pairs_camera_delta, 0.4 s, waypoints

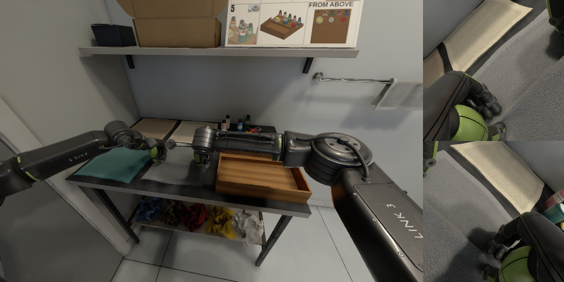R -49 98 598, -5 81 58, -6 -58 81, 13, tips 15 33 124, 21 61 125, 4 61 124, -12 58 122, -28 59 109. L -222 84 617, 4 82 57, -35 55 -76, 12, tips 16 -34 124, 20 -61 124, 4 -61 124, -12 -58 122, -28 -60 109. Base. Head 8 35. Camera 443, 0 -81 -58

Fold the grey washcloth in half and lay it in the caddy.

R: position x=+1 y=-4 z=+8 rotation rx=-0.1 ry=+0.0 rz=+0.0 grip=+1 thumb thumb_x=+0 thumb_y=-1 thumb_z=+0 index index_x=+0 index_y=+0 index_z=+0 middle middle_x=+0 middle_y=+1 middle_z=+1 ring ring_x=+0 ring_y=-1 ring_z=+0 little little_x=+0 little_y=-1 little_z=+0 | L: position x=+2 y=-4 z=+8 rotation rx=-0.1 ry=+0.0 rz=+0.0 grip=+3 thumb thumb_x=+0 thumb_y=+1 thumb_z=+0 index index_x=+0 index_y=+0 index_z=+1 middle middle_x=+0 middle_y=-2 middle_z=+0 little little_x=+1 little_y=+1 little_z=+0 | base forward=+0 left=+0 turn_left=+0.0 | head pan=-0.1 tilt=+0.1
